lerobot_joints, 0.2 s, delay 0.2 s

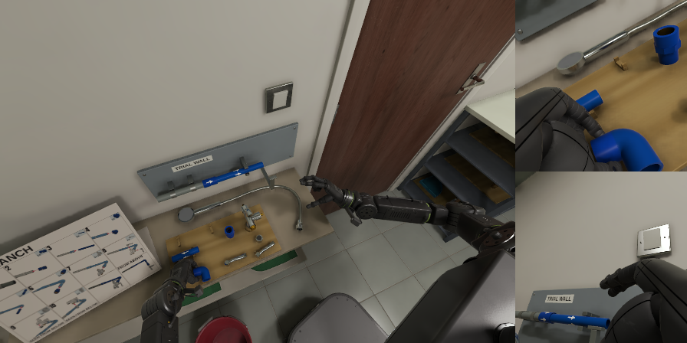R joints 13 46 -40 116 64 17 4, 496 -81 161, 55 79 -28, 50 -4 87, 81, tips 13 -11 103, 20 89 104, 5 90 105, -8 33 56, -18 33 51. L joints 73 67 -96 85 -70 31 170, 546 331 25, -9 -30 -95, -96 29 0, 10, tips 12 -24 104, 13 -57 105, 6 -37 59, -8 -34 52, -17 -33 48. Torso joints 690. Base. Camera 271 270 826, 48 -34 -81, -60 -80 -2
{"right_j1.pos": 12.6, "right_j2.pos": 46.5, "right_j3.pos": -40.4, "right_j4.pos": 115.7, "right_j5.pos": 63.6, "right_j6.pos": 17.2, "right_j7.pos": 4.0, "right_grip.pos": 100, "right_thumb_x.pos": 12.7, "right_thumb_y.pos": -10.6, "right_thumb_z.pos": 103.2, "right_index_x.pos": 19.7, "right_index_y.pos": 88.9, "right_index_z.pos": 104.3, "right_middle_x.pos": 5.5, "right_middle_y.pos": 89.6, "right_middle_z.pos": 105.3, "right_ring_x.pos": -8.4, "right_ring_y.pos": 33.4, "right_ring_z.pos": 56.1, "right_little_x.pos": -18.2, "right_little_y.pos": 33.1, "right_little_z.pos": 50.5, "left_j1.pos": 72.6, "left_j2.pos": 67.5, "left_j3.pos": -95.9, "left_j4.pos": 85.3, "left_j5.pos": -69.7, "left_j6.pos": 31.0, "left_j7.pos": 170.5, "left_grip.pos": 13, "left_thumb_x.pos": 12.4, "left_thumb_y.pos": -23.7, "left_thumb_z.pos": 103.8, "left_index_x.pos": 12.9, "left_index_y.pos": -56.5, "left_index_z.pos": 104.5, "left_middle_x.pos": 5.5, "left_middle_y.pos": -37.0, "left_middle_z.pos": 58.5, "left_ring_x.pos": -8.4, "left_ring_y.pos": -33.6, "left_ring_z.pos": 52.5, "left_little_x.pos": -17.4, "left_little_y.pos": -32.8, "left_little_z.pos": 47.5, "t1.pos": 689.6, "forward.pos": 0.0, "left.pos": 0.0, "turn_left.pos": 0.0}

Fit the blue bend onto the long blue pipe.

{"right_j1.pos": 12.6, "right_j2.pos": 46.5, "right_j3.pos": -40.4, "right_j4.pos": 115.8, "right_j5.pos": 63.6, "right_j6.pos": 17.2, "right_j7.pos": 4.0, "right_grip.pos": 100, "right_thumb_x.pos": 12.5, "right_thumb_y.pos": -10.3, "right_thumb_z.pos": 103.3, "right_index_x.pos": 19.8, "right_index_y.pos": 89.0, "right_index_z.pos": 104.3, "right_middle_x.pos": 5.5, "right_middle_y.pos": 89.6, "right_middle_z.pos": 105.3, "right_ring_x.pos": -8.4, "right_ring_y.pos": 33.9, "right_ring_z.pos": 55.2, "right_little_x.pos": -18.0, "right_little_y.pos": 32.5, "right_little_z.pos": 49.8, "left_j1.pos": 74.2, "left_j2.pos": 68.6, "left_j3.pos": -95.7, "left_j4.pos": 87.8, "left_j5.pos": -70.5, "left_j6.pos": 32.4, "left_j7.pos": 171.9, "left_grip.pos": 0, "left_thumb_x.pos": 13.7, "left_thumb_y.pos": -39.4, "left_thumb_z.pos": 98.8, "left_index_x.pos": 14.9, "left_index_y.pos": -40.7, "left_index_z.pos": 99.2, "left_middle_x.pos": 5.5, "left_middle_y.pos": -37.0, "left_middle_z.pos": 55.5, "left_ring_x.pos": -8.3, "left_ring_y.pos": -33.5, "left_ring_z.pos": 49.3, "left_little_x.pos": -17.3, "left_little_y.pos": -32.8, "left_little_z.pos": 44.3, "t1.pos": 689.6, "forward.pos": -0.1, "left.pos": 0.0, "turn_left.pos": 0.0}
